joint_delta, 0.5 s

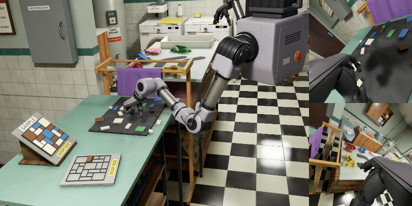R joints 65 23 87 23 -115 -1, 611 -426 402, 0 0 -100, 100 0 0, 96, tips 15 -12 123, 26 105 124, 5 106 125, -16 106 122, -40 102 103. L joints 13 15 103 7 -80 11, 540 373 51, 0 4 -100, -99 -16 0, 23, tips 15 -20 109, 23 -72 110, 5 -43 74, -11 -40 66, -27 -38 60. Torso joints 789. Base. Camera -742 1270 783, 72 -58 -39, -65 -76 -7

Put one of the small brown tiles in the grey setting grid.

R500500500501500500500 L570343431455504336501t500501500i500500500m500500500r500500500l500500500 B500500500
